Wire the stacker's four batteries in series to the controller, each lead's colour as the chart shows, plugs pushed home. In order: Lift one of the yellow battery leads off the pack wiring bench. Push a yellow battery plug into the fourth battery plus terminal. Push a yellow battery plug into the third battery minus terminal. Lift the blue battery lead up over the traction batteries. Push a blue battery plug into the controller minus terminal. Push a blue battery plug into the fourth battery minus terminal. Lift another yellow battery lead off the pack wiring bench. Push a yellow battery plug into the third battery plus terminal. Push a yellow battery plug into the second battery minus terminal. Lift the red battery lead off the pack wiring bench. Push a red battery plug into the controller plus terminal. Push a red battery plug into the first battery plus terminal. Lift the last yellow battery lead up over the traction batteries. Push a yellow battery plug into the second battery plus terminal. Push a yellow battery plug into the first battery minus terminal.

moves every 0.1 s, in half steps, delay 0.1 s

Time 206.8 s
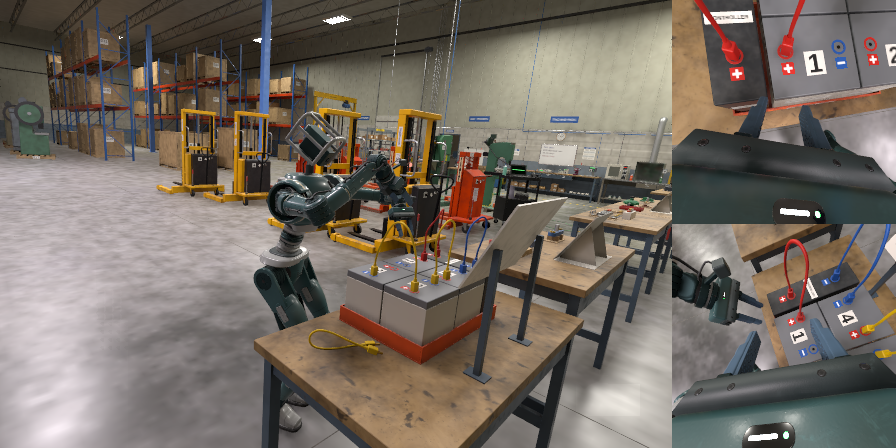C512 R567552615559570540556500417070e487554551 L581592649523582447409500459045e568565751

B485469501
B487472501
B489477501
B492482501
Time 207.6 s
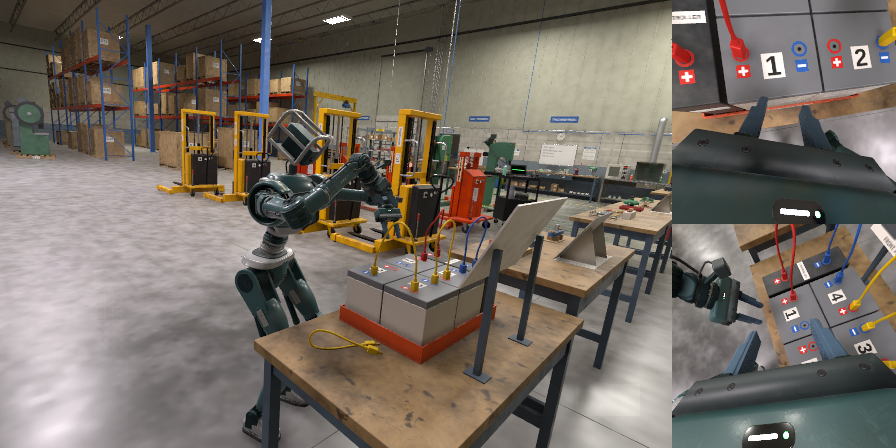C512 R552552601559569541557500418070e472554537 L565592635524582447409500459045e552565738

hold
hold
hold
Re518528507
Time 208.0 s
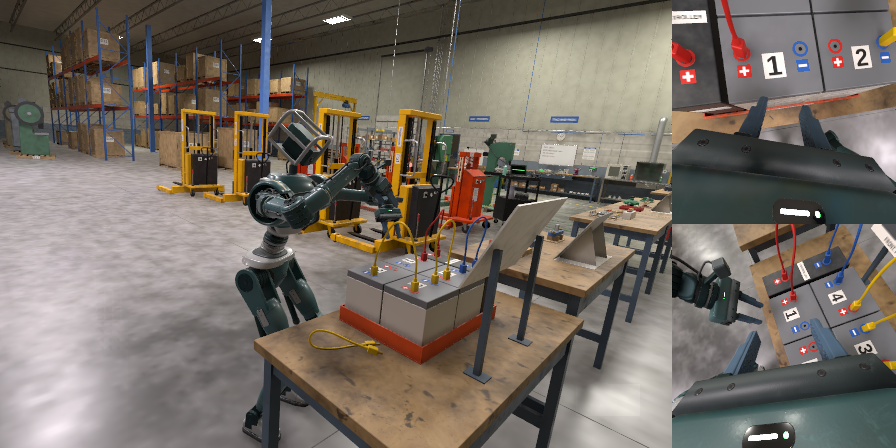C512 R552552601559570541557500418070e472554537 L566592636524582447409500459045e552565738

Re533550514
Re537554522
Re540552527
R500500502e540552531
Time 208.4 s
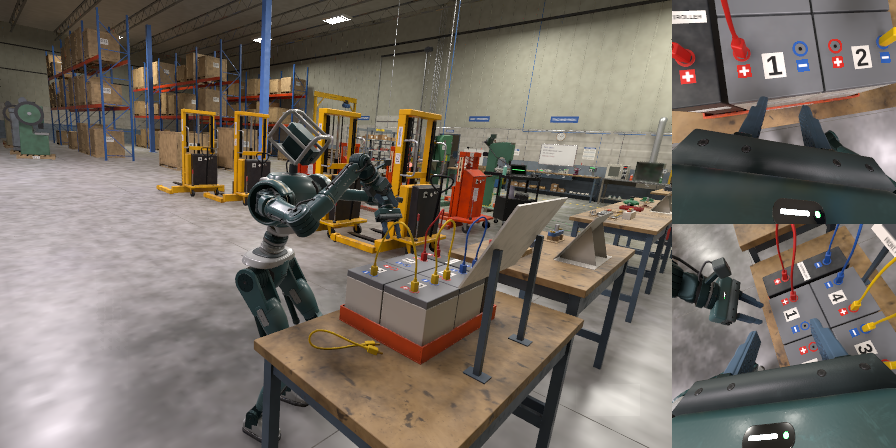C512 R552552601559570541557500418070e477562540 L566593636524582447409500459045e552565738

Re539548533
Re542548541
Re543548547
Re534536540
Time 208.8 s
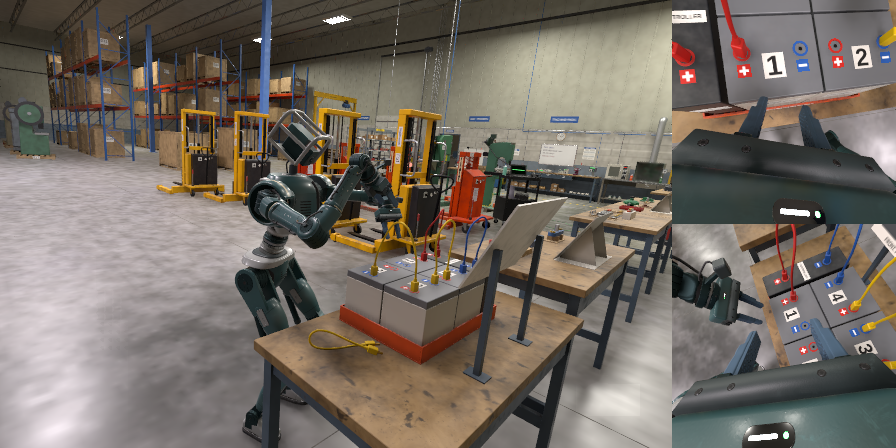C512 R552552601559569541557500418070e486573547 L566592636524582447409500459045e552565738

R500502500
hold
hold
hold
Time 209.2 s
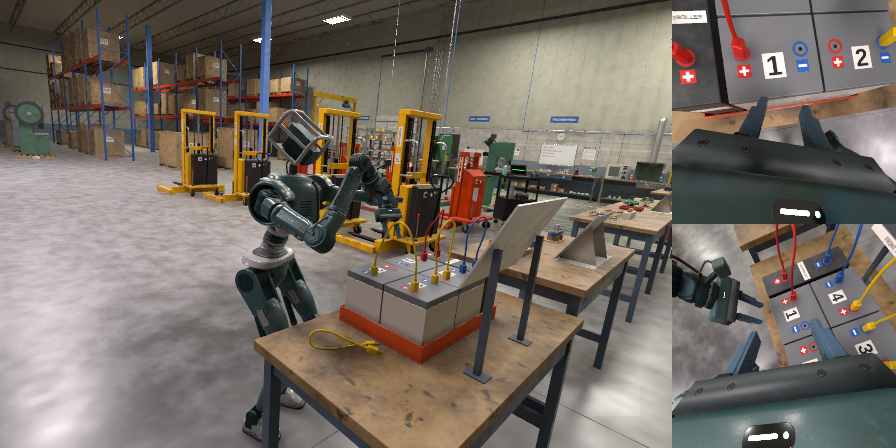C512 R552552601559570541557500418070e490577553 L566592636524582447409500459045e552565738

R482514491500502500466e478506482 L495500474498498498505
R460532481500506502500e444508453 L492500447493496497500
R439550469500512502500e418516440 L485496421493492495500
R430558464500514502500e409530448 L483492408493490495500
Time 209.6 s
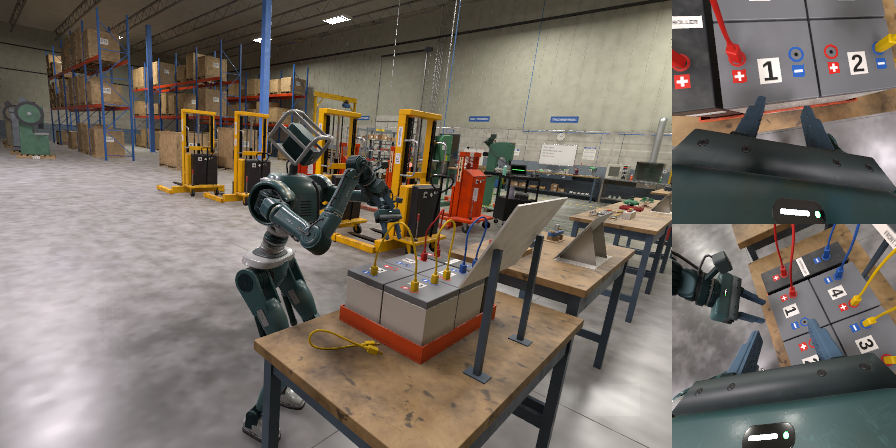C512 R548555600560570539555500417060e485578548 L565592631525580446410500457050e553566733

R426562461500514502500 L484484403493488495500
R429564458500514502500 L484476403495490497500
R436568451498518502500 L482470406498496498500
R447570443500522500500 L481468408498502498500
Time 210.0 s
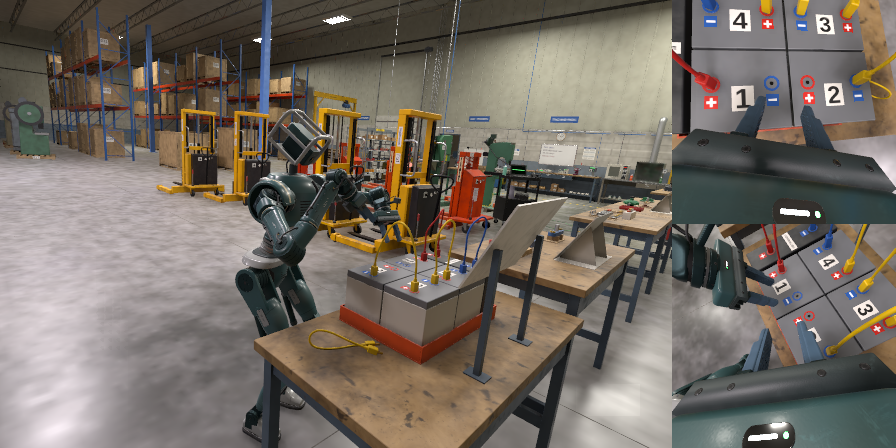C512 R533568591563570533546500411036e464586538 L562589610531577445413500451050e556564713

R461572432500526500500 L484470424498506498500
R474572426500530500500e377522497 L487476441500508498500
R485572421502532498500e394524512 L494486469500506500500
R495572418501534496500 L498496490
